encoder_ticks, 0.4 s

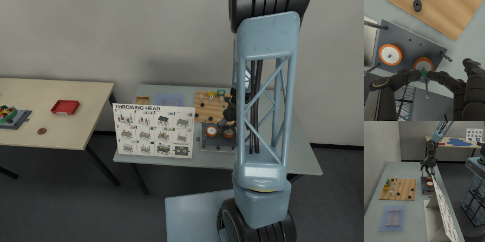R joints -8 29 -26 130 27 25 40, 531 -135 953, 1 -3 -100, 17 -99 3, 12, tips 0 -20 158, 30 100 174, 0 15 160, -30 98 175. Torso joints 569. Base. Camera 15 194 1714, 61 -8 -79, -12 -99 0
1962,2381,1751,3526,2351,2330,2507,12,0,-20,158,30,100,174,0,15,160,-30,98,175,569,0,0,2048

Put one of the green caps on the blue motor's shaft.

1981,2401,1772,3530,2370,2310,2494,0,0,-17,157,30,95,176,0,10,158,-30,95,176,570,0,0,2048
